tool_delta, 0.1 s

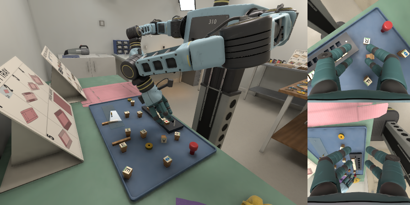R -75 207 826, 18 94 -29, 86 0 52, 30, tips 19 -24 131, 19 23 131, -19 23 131, -19 -23 131. L 63 283 459, 56 83 -2, -6 1 -100, 30, tips 18 23 131, 19 -23 131, -19 -23 131, -19 23 131. Base. Camera 374, 2 44 90, 100 -6 0

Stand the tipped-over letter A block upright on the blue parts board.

R500500500500500500501t500500500i500500500m500500500r500500500 L501513498545517442501t500501500m500500500r500500500 B500500500
